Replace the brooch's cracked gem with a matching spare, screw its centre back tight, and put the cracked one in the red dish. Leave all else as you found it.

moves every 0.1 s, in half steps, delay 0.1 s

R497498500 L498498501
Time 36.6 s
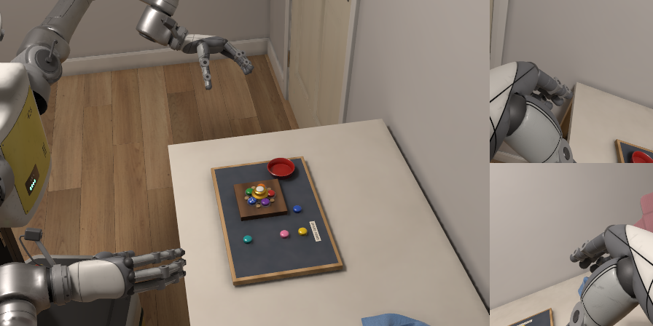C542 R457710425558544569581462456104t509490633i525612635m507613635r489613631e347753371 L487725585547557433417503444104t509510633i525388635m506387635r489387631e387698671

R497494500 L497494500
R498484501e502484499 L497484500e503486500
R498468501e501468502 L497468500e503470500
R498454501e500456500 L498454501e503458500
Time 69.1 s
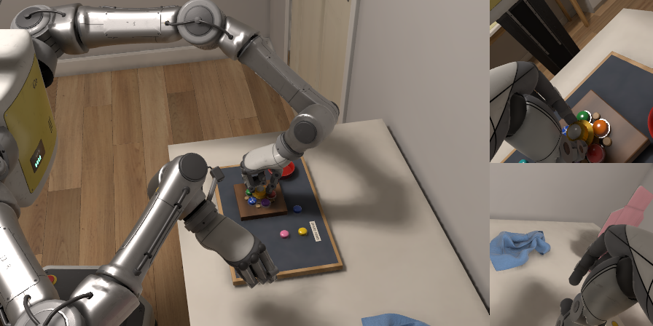C542 R505728427535594495566471431010t517532622i518569624m507547580r489544571e431690370 L506752509500600501599499514011t515469634i516431636m507452568r489454560e475671565

L500498503497378500500t501489497e486472618
L500498503497378500500t501489498
L498496504497378500500t501488498
L498498504499378498500t501488497
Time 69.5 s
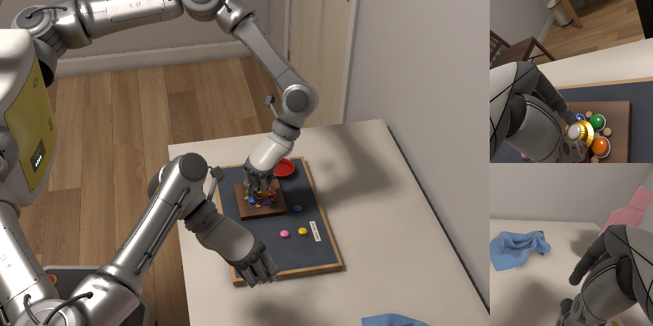C542 R505728427535594495566471431010t517532622i518569624m507547580r489544571e431690370 L507752508500600501553499585012t515470634i516432635m507452568r489454560e471663588

L498498504499376498500t501488497i502512497
L498498501497378497500t501489497
L497498500497378497500t501488497
L497498500499378498500t501488497
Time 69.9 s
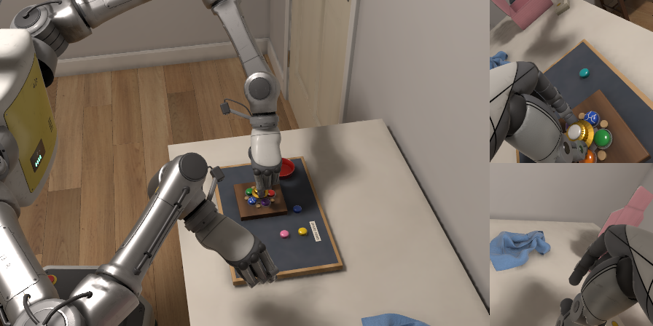C542 R505728427535594495566471431010t517532622i518569624m507547580r489544571e431690370 L507752508499600501478499598011t515470634i517432636m507452568r489454560e467652593

L497494500499378498500t501488497e484414392
L500492503500380497500t501488497e491448404
L498494507503396497500e501484431
L497496508506416498500e509508455
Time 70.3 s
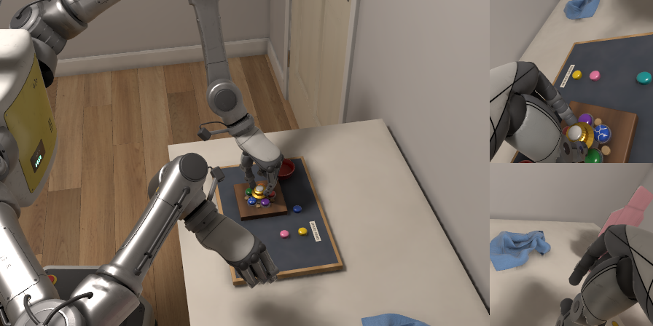C542 R505728427535594495566471431010t517532622i518569624m507547580r489544571e431690370 L507751508499600498407500537012t515470634i517433636m507452568r489454560e463634574

L495500507504438499500t501487497e513520473
L495498507504458499500e513520484
L497498505503478497500
hold
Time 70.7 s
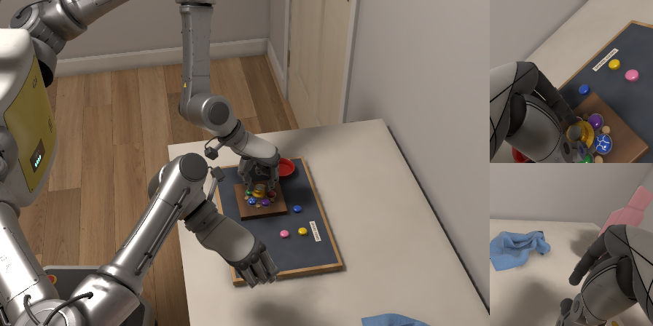C542 R505728427535594495566471431010t517532622i518569624m507547580r489544571e431690370 L507750509500600500400500497012t515470634i517433636m507452568r489454560e465638571

hold
L498498501
R498498504 L498496501500500500500
R497502518e515498511 L498492501e501504507
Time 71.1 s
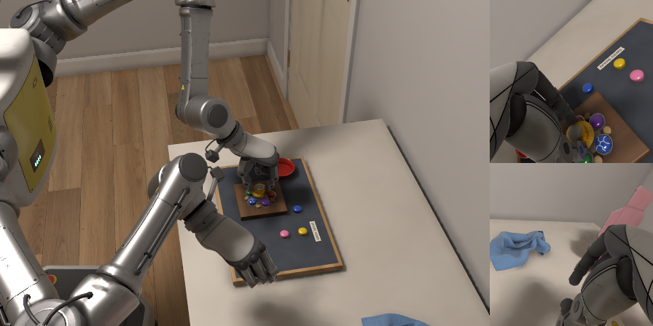C542 R505728427535594495566471431010t517532622i518569624m507547580r489544571e431690370 L507751509500600500400500496012t515470634i517433636m507452568r489454560e465637570

R496506535500500503500e532488522 L498486504500502500500e501508520
R495512565e555480542 L504476517498510494500e501512547
R496518590500500506500e576472564 L513468531495520485500e496514575
R496522606500500506500e585468580 L524464553495534476500e491538624
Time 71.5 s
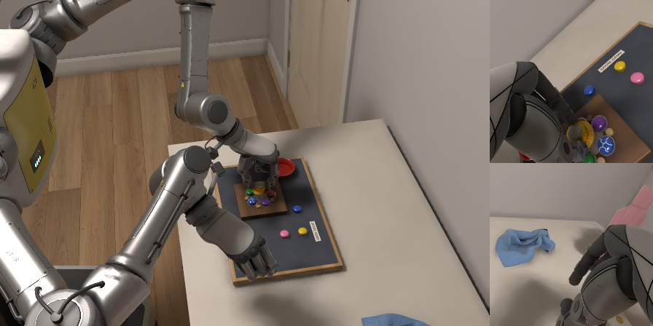C542 R505730434534594495566472431010t517532622i518569624m507547580r489544571e438688375 L507748510502600500400502499012t515470634i517433636m507452568r489454560e465638575

R495524610501498507500e584466591 L534468573495548467500
R493524612501498507500e578462599 L543474587498558464500
R492524610501500507500e573462609 L544482591502564469500
R492524607501500507500e564460614 L546492593509564477500
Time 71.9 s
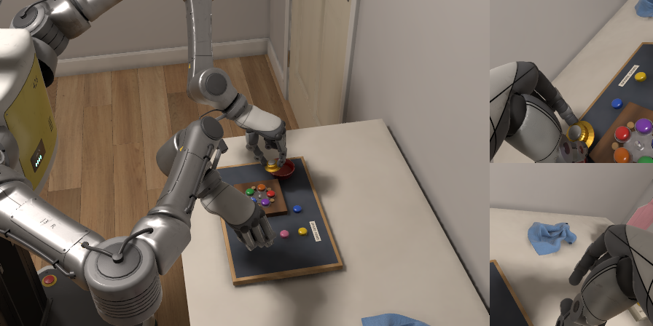C542 R504736457530595495568475431010t517532622i518569624m507547580r489544571e455680393 L515741523522597494407523530012t515470634i517433636m507452568r489454560e461646603

R494524606501498507500e554460615 L550500594516564481500
R495526602502498511500e544460618 L553504595517564483500
R496526593502500514500e533460612 L551504593518564484500
R497528585502500517500e522466599 L549506593519560486500
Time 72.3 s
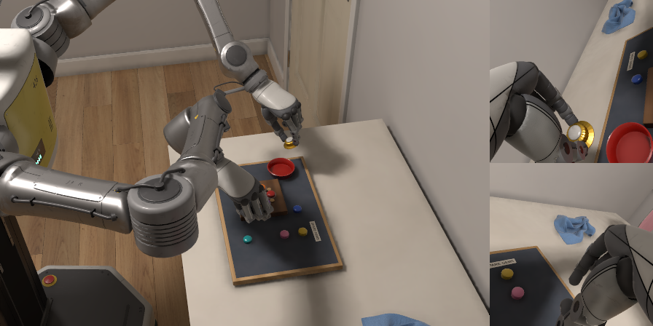C542 R503741479524597495570480431010t517532622i518569624m507547580r489544571e467672418 L527740541533594490435530570011t515470634i517433636m507452568r489454560e450657626

R499528578501500520500e517490583 L545502586518554487500
R499528572501498520500e513512570 L534500563513540491500
R498526565503498519500e511528559 L520498538508526493500
R496518548502500514500 L507498515505514496500
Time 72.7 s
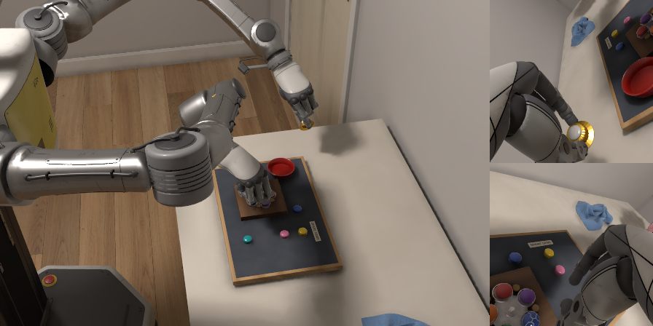C542 R503748497511599496572489431010t517532622i518569624m507547580r489544571e471669437 L536742559537592489469524592012t515470634i517433636m507452568r489454560e445673636

R495512531502500509500 L503498503502504499500
R496506514
R497500503501500502500 L497496497
R499498498
